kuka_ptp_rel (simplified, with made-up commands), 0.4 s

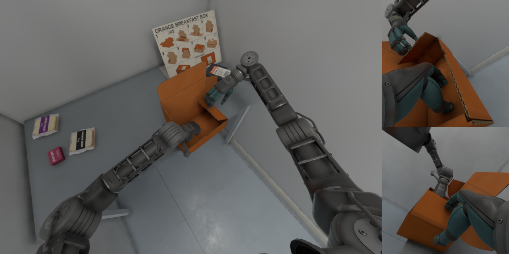R joints 50 39 -25 58 106 -107 -85, 558 -316 917, -11 38 -92, -14 91 39, 77, tips 15 1 124, 21 94 125, 5 92 125, -13 93 122. L joints 56 10 -76 90 46 -59 3, 491 -149 818, 15 4 -99, -33 94 -2, 50, tips 15 -14 124, 21 -79 126, 4 -79 125, -12 -80 122. Torso joints 288. Base. Camera 221 -27 1436, 45 -20 -87, -41 -91 0

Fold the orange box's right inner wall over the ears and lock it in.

R: PTP_REL {A1 -1.84, A2 -2.08, A3 0.11, A4 -2.01, A5 -0.04, A6 1.48, A7 -2.29}
R: GRIP(77.4)
L: PTP_REL {A1 0.00, A2 -0.03, A3 0.00, A4 -0.05, A5 0.00, A6 0.02, A7 -0.02}
L: GRIP(54.9)
